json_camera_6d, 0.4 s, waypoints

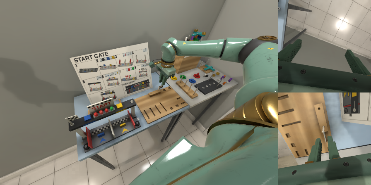R 143 -66 632, -2 68 74, -44 -67 60, 17. L -499 162 235, 0 67 74, -81 43 -39, 110. Base. Camera 532, 0 -67 -74
{"right": {"position": [0.143, -0.066, 0.632], "rotation": [-0.899, 0.307, -0.313, -0.437, -0.669, 0.601], "gripper": 0.017}, "left": {"position": [-0.499, 0.162, 0.235], "rotation": [0.583, 0.604, -0.544, -0.813, 0.433, -0.390], "gripper": 0.110}, "base": [0.000, 0.000, 0.000]}

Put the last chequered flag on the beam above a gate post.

{"right": {"position": [0.142, -0.037, 0.663], "rotation": [-0.899, 0.309, -0.311, -0.437, -0.672, 0.598], "gripper": 0.017}, "left": {"position": [-0.499, 0.163, 0.235], "rotation": [0.583, 0.604, -0.544, -0.813, 0.433, -0.390], "gripper": 0.110}, "base": [0.000, 0.000, 0.000]}
